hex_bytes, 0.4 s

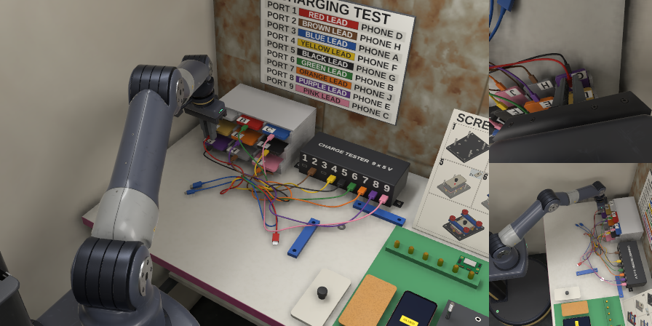R -113 911 1282, 9 99 11, -82 1 57, 11. Base. Camera 980, -1 62 78, 100 2 0

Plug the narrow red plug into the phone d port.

7E87E97F77EC8007F4FFE800800800
